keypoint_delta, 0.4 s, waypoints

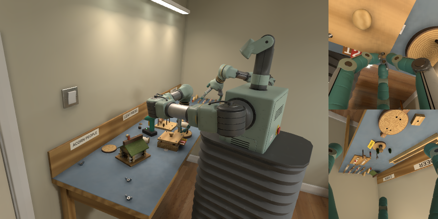R 346 348 1444, -21 79 58, -89 -40 22, 140, tips 0 -78 147, 67 39 147, -68 39 147. L 134 508 1154, 0 100 0, -48 0 88, 11, tips 0 14 146, 12 -7 146, -11 -6 146. Base. Camera 597, 2 31 95, 100 -5 0

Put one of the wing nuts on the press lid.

R500500500505502500497498502t500500500i499500500m500500501 L501504498506500491495500510t500496498i499503499m501503499 B500500500
